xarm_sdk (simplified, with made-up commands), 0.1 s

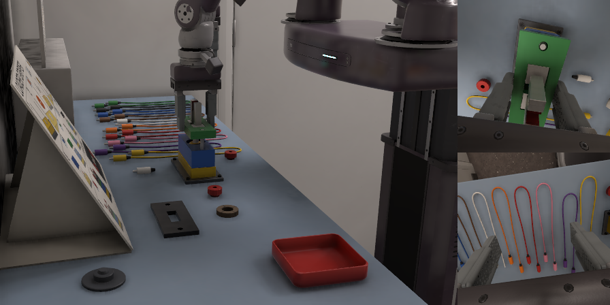R 235 -413 1059, 0 0 -100, 0 100 0, 94. L 337 -142 956, 0 0 -100, 100 -5 0, 52. Base. Camera 671 1015 1264, -32 -90 -29, -94 33 1
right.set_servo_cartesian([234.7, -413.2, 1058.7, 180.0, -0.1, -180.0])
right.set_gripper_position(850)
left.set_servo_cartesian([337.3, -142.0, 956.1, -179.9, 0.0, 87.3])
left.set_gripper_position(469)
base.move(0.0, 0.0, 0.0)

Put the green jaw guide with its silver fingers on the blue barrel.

right.set_servo_cartesian([234.4, -413.0, 1058.8, 180.0, -0.1, -180.0])
left.set_servo_cartesian([336.7, -142.3, 955.1, -179.9, 0.1, 87.3])
left.set_gripper_position(415)
